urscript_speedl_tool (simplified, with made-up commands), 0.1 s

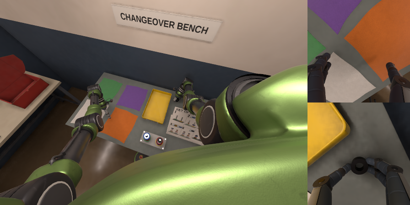R 245 940 531, 0 100 0, 75 0 66, 33, tips 0 -25 145, 12 25 146, -12 25 146. L -415 858 376, 0 100 0, 37 0 -93, 126, tips 0 75 145, 12 -74 147, -12 -74 147. Base. Head -22 62. Camera 957, 0 88 47, 100 0 0

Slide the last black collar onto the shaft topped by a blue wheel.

right: speedl(in_tool([0.012, -0.002, -0.042, 0.00, 0.00, 0.00]), a=5)
right: rq_move(219)
right: set_thumb([0.000, 0.000, 0.000])
right: set_index([0.000, 0.000, 0.000])
right: set_middle([0.000, 0.000, 0.000])
left: speedl(in_tool([0.000, 0.000, 0.000, 0.00, 0.00, 0.00]), a=5)
left: rq_move(0)
left: set_thumb([0.000, 0.000, 0.000])
left: set_index([0.000, 0.000, 0.000])
left: set_middle([0.000, 0.000, 0.000])
set_base([0.000, 0.000, 0.00])
set_head([0.00, 0.00])
